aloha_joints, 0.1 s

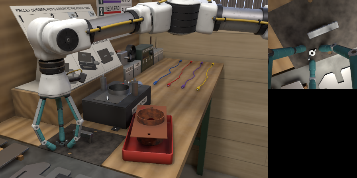R joints 102 -15 -101 57 101 -83 -63, 624 230 874, 0 0 -100, -69 73 0, 34, tips 0 -23 199, 20 12 199, -20 12 199. Torso joints 281. Base. Camera 168 625 1236, 47 -81 -34, -87 -50 0
[1.773, -0.264, -1.754, 0.990, 1.771, -1.454, -1.094, 0.19, 0.000, -0.023, 0.199, 0.020, 0.012, 0.199, -0.020, 0.012, 0.199, 0.281, 0.000, 0.000, 0.000]

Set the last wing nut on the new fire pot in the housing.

[1.767, -0.265, -1.757, 0.986, 1.767, -1.450, -1.097, 0.20, 0.000, -0.023, 0.199, 0.020, 0.012, 0.200, -0.021, 0.012, 0.199, 0.281, 0.000, 0.000, 0.000]
